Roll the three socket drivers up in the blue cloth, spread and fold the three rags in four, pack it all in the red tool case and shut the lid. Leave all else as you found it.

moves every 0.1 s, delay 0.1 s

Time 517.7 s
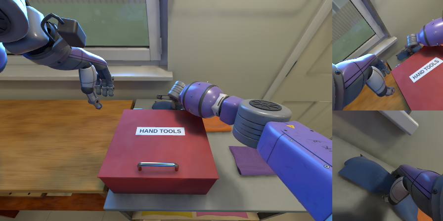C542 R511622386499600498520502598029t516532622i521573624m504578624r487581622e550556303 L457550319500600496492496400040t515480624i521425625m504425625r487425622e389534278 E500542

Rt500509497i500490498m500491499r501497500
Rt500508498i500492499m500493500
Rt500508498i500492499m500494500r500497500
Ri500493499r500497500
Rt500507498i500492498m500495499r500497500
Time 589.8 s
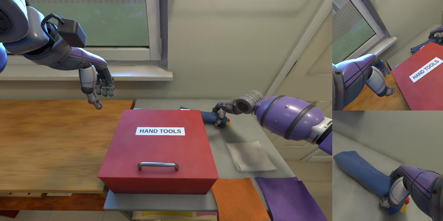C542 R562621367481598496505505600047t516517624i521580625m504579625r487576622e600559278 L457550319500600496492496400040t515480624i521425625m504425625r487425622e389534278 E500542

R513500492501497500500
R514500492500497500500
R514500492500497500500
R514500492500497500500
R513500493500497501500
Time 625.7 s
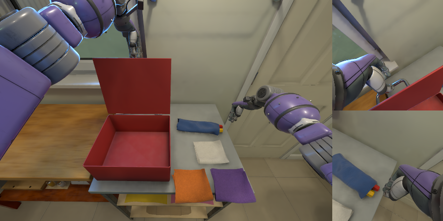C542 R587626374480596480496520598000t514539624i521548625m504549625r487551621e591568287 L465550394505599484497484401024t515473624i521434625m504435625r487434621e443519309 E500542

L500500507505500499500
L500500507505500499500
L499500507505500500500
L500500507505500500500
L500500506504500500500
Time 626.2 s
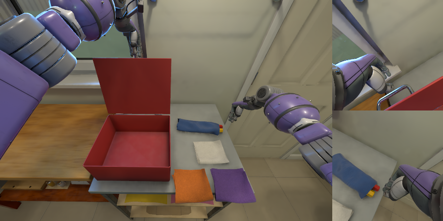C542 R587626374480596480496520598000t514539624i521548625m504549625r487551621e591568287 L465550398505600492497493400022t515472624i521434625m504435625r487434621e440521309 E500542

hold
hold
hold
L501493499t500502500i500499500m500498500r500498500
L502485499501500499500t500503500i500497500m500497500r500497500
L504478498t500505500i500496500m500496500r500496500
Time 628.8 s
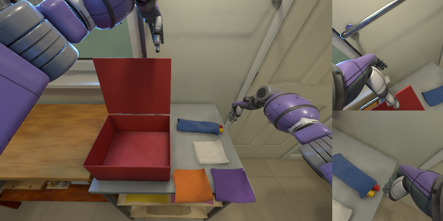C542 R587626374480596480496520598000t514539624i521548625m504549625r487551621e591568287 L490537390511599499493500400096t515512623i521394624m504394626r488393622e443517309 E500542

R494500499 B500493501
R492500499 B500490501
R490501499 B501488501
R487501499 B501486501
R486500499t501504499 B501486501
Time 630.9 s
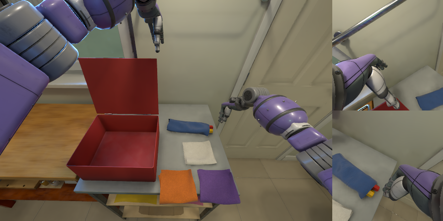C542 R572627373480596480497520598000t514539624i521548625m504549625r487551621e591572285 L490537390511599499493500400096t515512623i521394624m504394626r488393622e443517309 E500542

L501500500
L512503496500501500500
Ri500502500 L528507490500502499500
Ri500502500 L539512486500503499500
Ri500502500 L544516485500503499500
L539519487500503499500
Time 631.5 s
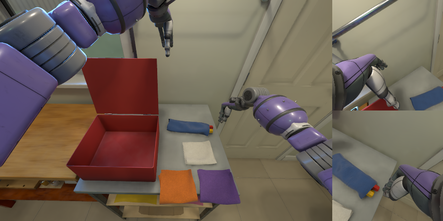C542 R572627373480596480497520598000t514539624i521548625m504549625r487551621e591572285 L502541386512599499490500400096t515512623i521394624m504394626r488393622e446519309 E500542

L530520489
L519522492500501499500
L510525495
L505528496e494513502
L503531497
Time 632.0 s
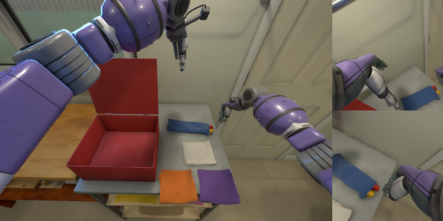C542 R572627373480596480497520598000t514539624i521548625m504549625r487551621e591572285 L514552381513599499488500401096t515512623i521394624m504394626r488393622e450526310 E500542

L502534498
L502536498
L501536499
L501537499
L500537499
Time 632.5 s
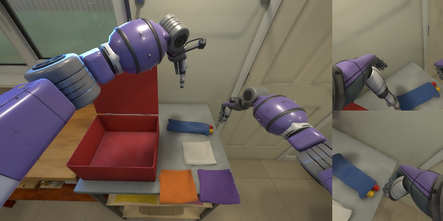C542 R572627373480596480497520598000t514539624i521548625m504549625r487551621e591572285 L515570380513599499488500401096t515512623i521394624m504394626r488393622e447535311 E500542

L500538499
L500540500e498518498
L500543500e499518498
L499545500
L499547500
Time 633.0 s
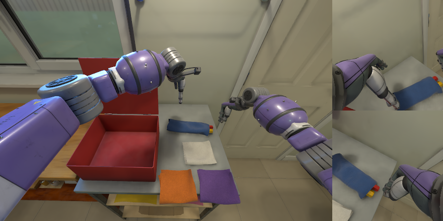C542 R572626373480596480497520598000t514539624i521548625m504549625r487551621e591572285 L515592380513599499488500401096t515512623i521394624m504394626r488393622e446545310 E500542

L500546500
L500546499
Rt500503499 L500544499
L499541500500500500500
L499539500e509515495
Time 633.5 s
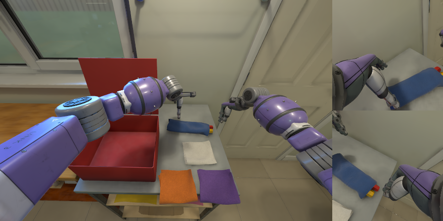C542 R572626373480596480497520598000t514539624i521548625m504549625r487551621e591572285 L515615380513599498488500401096t515512623i521394624m504394626r488393622e448558308 E500542

Rt501503499 L500534500
L500527501
L500523500
L500513500
hold
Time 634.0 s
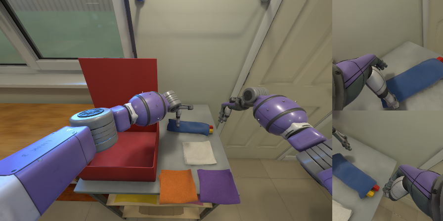C542 R572627373480596480497520598000t514539624i521548625m504549625r487551621e591572285 L515630380513599498488500401096t515512623i521394624m504394626r488393622e453565305 E500542

hold
L500500500
hold
hold
hold
hold
hold
hold
Rt501504499i500502500
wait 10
Rt501503499
hold
hold
hold
hold
hold
hold
R501509502500502501500 L500504500
R502517505500504502500 L499509500
R502524507500505503500 L499514500
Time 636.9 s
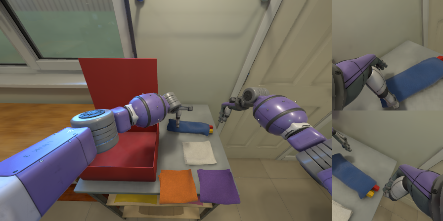C542 R573628373479596480498520598000t514539624i521548625m504549625r487551621e590572285 L515631380513599498488500401096t515512623i521394624m504394626r488393622e453566305 E500542

R501524507500505503500 L500514500
R501523505499505502500 L500514500
R501520504500503502500 L499513500
R500516503 L500512500
R500513501 L500512500
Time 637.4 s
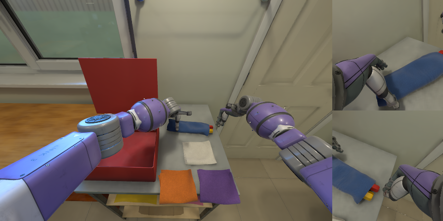C542 R573639376473594481505521598000t514539624i521548625m504549625r487551621e583574289 L514638380513599498488500401096t515512623i521394624m504394626r488393622e456569303 E500542

R499511500 L500511500
R498510500 L500510500
R497507500 L501507500
R497505500 L500506500
R497503500 L500505500
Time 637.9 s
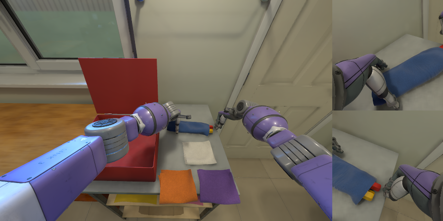C542 R572645376473594482505521598000t514539624i521548625m504549625r487551621e580576290 L515644380513599498488500401096t515512623i521394624m504394626r488393622e460571301 E500542

R496501500 L500504500
R496500500 L500502500
R495500500 L500501500
R494500500 L500502500
R494500500
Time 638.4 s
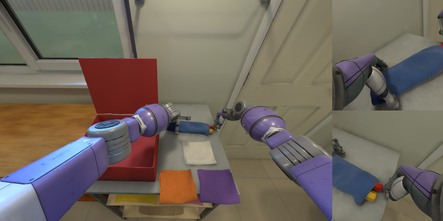C542 R570646376473594482505521598000t514539624i521548625m504549625r487551621e579576290 L514645380513599498488500401096t515512623i521394624m504394626r488393622e461571301 E500542

R494500500 L500501500
R493500500 L500501500
R493500500
R494500500 L500501500
R494500500
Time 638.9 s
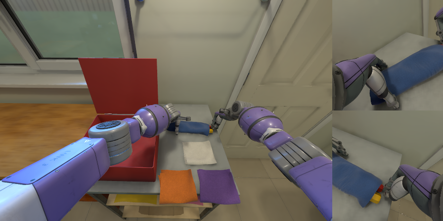C542 R567646376473594482505521598000t514539624i521548625m504549625r487551621e579577289 L514646380513599498488500401096t515512623i521394624m504394626r488393622e462571301 E500542

R495501500
R496501501
R497500501
hold
R499500500
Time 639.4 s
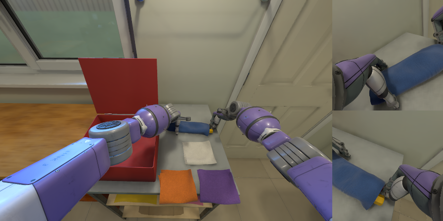C542 R565646377473594482505521598000t514539624i521548625m504549625r487551621e578577290 L515646380513599498488500401096t515512623i521394624m504394626r488393622e462571300 E500542

Rt501507498i500496498m500499500r500496500
Rt502516494i499491496m501496498
Rt503523490i498487494m501494497
hold
hold
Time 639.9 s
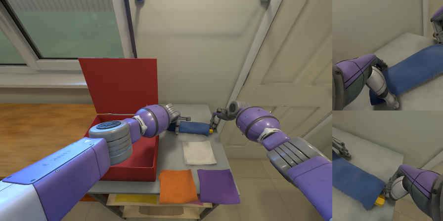C542 R564646377473594482505521598000t513541623i521545624m504548624r487548621e578577290 L515646380513599498488500401096t515512623i521394624m504394626r488393622e462571300 E500542

Rt505521491
hold
Rt504519493i499496497m500496498r500504501
Rt503510497i500501500m500499499
Rt502502500m499500500r500499500
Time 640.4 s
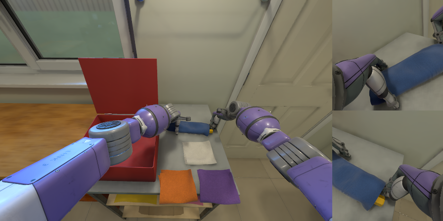C542 R564646377473594482505521598000t512542623i522545624m504549625r487548621e578577290 L515646380513599498488500401096t515512623i521394624m504394626r488393622e462571300 E500542

Rt503509497i498493497m500497499
Rt503517493i497487495m501494497 L500501500
Rt504521491i497485494m501493497
L500500500
hold
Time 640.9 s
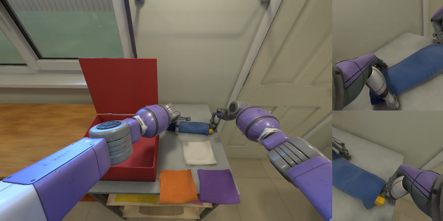C542 R564646377473594482505521598000t512544623i521548625m504550625r487547621e578577290 L514646380513599498488500401096t515512623i521394624m504394626r488393622e462572300 E500542

hold
Rt504512495i499494497m501496497r500504500
Rt503507497i500497498m500498498
Rt502502499i500500499m500500499
Rt502501500i500496499m500499500r500497500
R499500500t503510497i499491497m501496499
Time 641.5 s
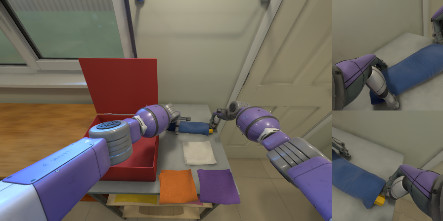C542 R564646377473594482505521598000t513544623i522549625m503551625r487551621e578577290 L514646380513599498488500401096t515512623i521394624m504394626r488393622e462571300 E500542

R498500500t504518492i497486494m501493497
R497500499t504520491i497486493
R497499500i496487494m501493496
R500499500
R503499500
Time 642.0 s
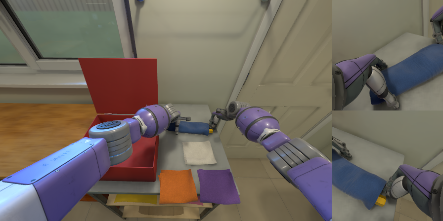C542 R563646376473594481505521598000t512546622i521547625m504551626r487547621e578578289 L514646380513599498488500401096t515512623i521394624m504394626r488393622e462571300 E500542

R508500499
R513500498
R514499498
R512499498
R508500496
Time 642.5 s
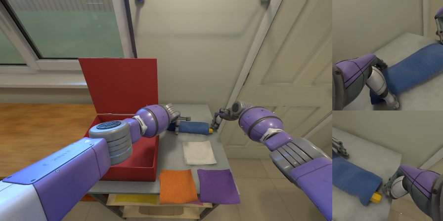C542 R568645376473594482505521598000t513546622i523545624m504551626r487547621e579577289 L514646380513599498488500401096t515512623i521394624m504394626r488393622e462571300 E500542

R504500493t503509497i497497498m500495497r500504500
R501500490t502501500i498502500m499498499
R500500487t502498501i499503501m499499500
R500501486t502499500
R500501488t502499500m500499499
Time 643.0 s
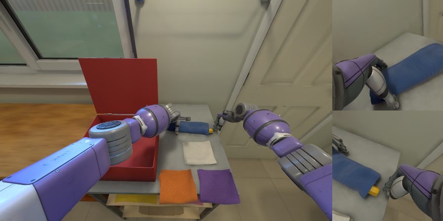C542 R570645372473595482505520598000t512545623i522550625m503551626r487550621e584579284 L514646380513599498488500401096t515512623i521394624m504394626r488393622e462571300 E500542

R499500493
R499500497
R497500499
R496500500
R495500500t501499500i501500500
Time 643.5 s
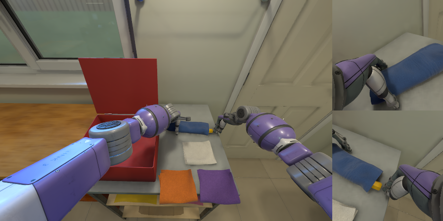C542 R569645368473594482505520598000t512544623i522550625m503551626r487551621e587580280 L514646380513599498488500401096t515512623i521394624m504394626r488393622e462571300 E500542

R493501500
R492501500
R492500500
R492500500
R492500500e500498502
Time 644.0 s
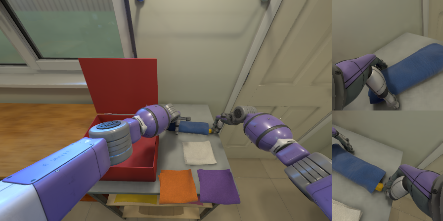C542 R566645368473594482505521598000t512543622i523549625m503551626r487551621e586581281 L514646380513599498488500401096t515512623i521394624m504394626r488393622e462571300 E500542

R492500501e500498502
R493499501500501500500
R493501500m501498500
R495500500
R496500500m501498499
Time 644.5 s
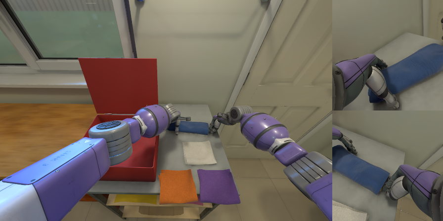C542 R562645368473594482506521598000t512543622i523549625m503551626r487551621e586581281 L514646380513599498488500401096t515512623i521394624m504394625r488393622e462572300 E500542

Rt502507498i499493497m500496498r500496500
Rt503515494i498488495m500494497
Rt504519492i497486494m501493496
Ri496489494
hold
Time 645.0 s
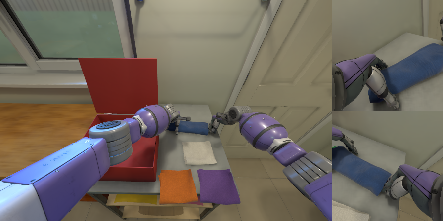C542 R561645368473594482506521598000t513547622i523545624m503550626r487547621e586581281 L514646380513599498488500401096t515512623i521394624m504393626r488393622e462571300 E500542

Ri500489495
hold
Ri500490495
Rt504510496i499499499m500493497r500504500
Rt503502500i499504501m500496498
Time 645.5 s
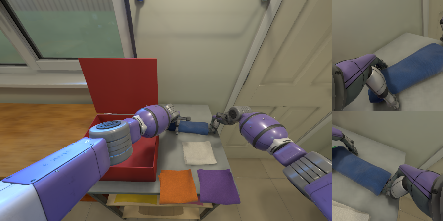C542 R561645368473594482506521598000t512547621i522542623m504552626r487547621e586581281 L514646380513599498488500401096t515512623i521394624m504393626r488393622e462571300 E500542

Rt502497501i500506502m500498499
Rt502498501i500502501m500497499r500499501
Rt504506498i499494498m500494497r500496500
Rt505514494i498489495m501491496
Rt505516493i498489495m501491495
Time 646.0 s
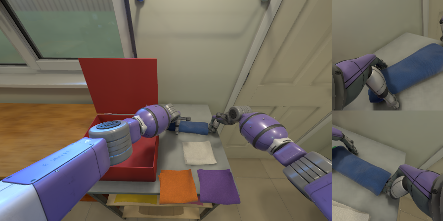C542 R561645369473594482506521598000t511547622i522545624m503552627r487549622e586581281 L514646380513599498488500401096t515512623i521394624m504393626r488393622e462571300 E500542

Rt506515493m502491495
Rt506515493i500492496m501492495r500502500
Rt505509496i502497499m501494497r500504500
Rt504500499i504502501m500496498
Rt503496501i504505502m501498499
